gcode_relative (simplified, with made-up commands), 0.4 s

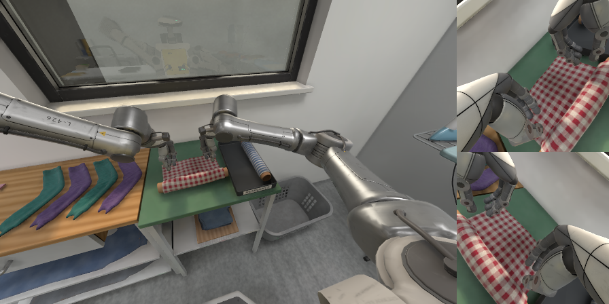R 617 -74 88, -21 -1 -98, 90 39 -20, 16, tips 16 35 134, 25 67 136, 7 67 135, -11 68 131. L 610 86 89, -21 -1 -98, -93 30 19, 16, tips 16 -35 134, 25 -67 136, 6 -67 136, -11 -68 132. Base. Camera 138 -22 511, 74 -20 -64, -26 -97 0

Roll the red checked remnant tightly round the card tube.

T1 G91 G1 X-6.1 Y-0.6 Z-0.4
T2 G91 G1 X-6.0 Y-0.7 Z-1.0 A0.0 B0.0 C0.0 S15.8
